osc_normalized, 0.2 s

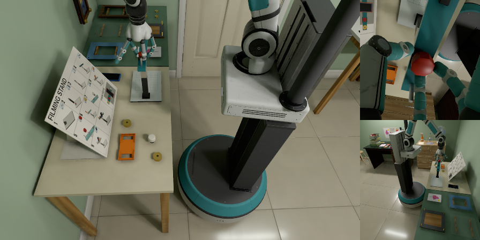R 511 -76 1031, 0 -1 -100, -89 45 0, 38, tips 0 -27 146, 112 -36 129, 16 22 147, -16 22 146, -112 -36 130. Base. Camera 281 753 1647, 3 -62 -78, -99 -11 5

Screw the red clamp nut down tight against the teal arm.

[-0.006, 0.005, -0.011, 0.027, -0.011, -0.065, 0.62, 0.000, 0.020, -0.001, 0.000, 0.000, 0.000, -0.022, -0.031, 0.001, 0.018, -0.025, 0.001, 0.000, 0.000, 0.000, 0.000, 0.000, 0.000]
